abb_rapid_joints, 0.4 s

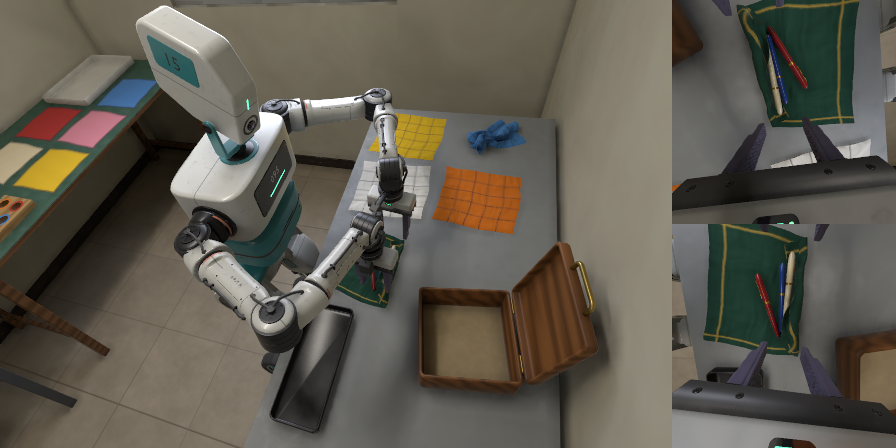R joints 96 32 -99 107 93 -82 -8, 424 -105 73, 1 1 -100, 99 -13 1, 62. L joints 84 28 -85 103 85 -92 -23, 432 87 68, 0 -1 -100, -99 13 0, 68. Torso joints 315. Base. Camera 621 -632 1052, -29 56 -77, 94 29 -15
T_ROB_R: MoveAbsJ [96.4,32.1,-99.1,107.0,93.4,-82.4,-8.4], vmax, fine, tool0;
T_ROB_R: g_MoveTo 61.8;
T_ROB_L: MoveAbsJ [84.3,28.5,-85.5,103.0,85.5,-92.5,-23.2], vmax, fine, tool0;
T_ROB_L: g_MoveTo 67.9;
Set_torso [315.2];
Set_base [0.0,0.0,0.0];

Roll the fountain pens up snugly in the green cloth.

T_ROB_R: MoveAbsJ [96.4,31.8,-99.3,106.6,93.4,-82.9,-8.5], vmax, fine, tool0;
T_ROB_L: MoveAbsJ [84.3,28.5,-85.5,102.9,85.4,-92.6,-23.3], vmax, fine, tool0;
T_ROB_L: g_MoveTo 59.9;
